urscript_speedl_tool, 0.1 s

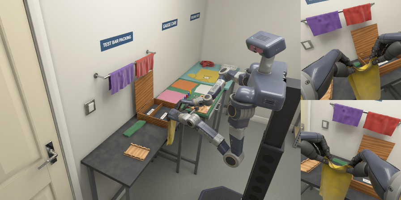R 209 817 1322, -61 77 -17, -75 -49 44, 0, tips 16 39 126, 23 53 126, 5 53 126, -13 47 121, -27 49 109. L 163 815 1243, -15 77 61, 75 49 -44, 0, tips 14 -39 126, 21 -52 126, 4 -51 126, -12 -47 121, -28 -49 110. Base. Camera 1831, 1 48 88, 100 -1 0

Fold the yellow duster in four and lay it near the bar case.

speedl(in_tool([-0.029, 0.054, 0.059, 0.10, 0.01, 0.05]), a=5) # right
rq_move(255) # right
set_thumb([0.000, 0.000, 0.000]) # right
set_index([0.000, 0.000, 0.000]) # right
set_middle([0.000, 0.000, 0.000]) # right
set_ring([0.000, 0.000, 0.000]) # right
set_little([0.000, 0.000, 0.000]) # right
speedl(in_tool([-0.032, -0.053, 0.059, -0.11, 0.00, -0.05]), a=5) # left
rq_move(255) # left
set_thumb([0.000, 0.000, 0.000]) # left
set_index([0.000, 0.000, 0.000]) # left
set_middle([0.000, 0.000, 0.000]) # left
set_ring([0.000, 0.000, 0.000]) # left
set_little([0.000, 0.000, 0.000]) # left
set_base([0.000, 0.000, 0.00])
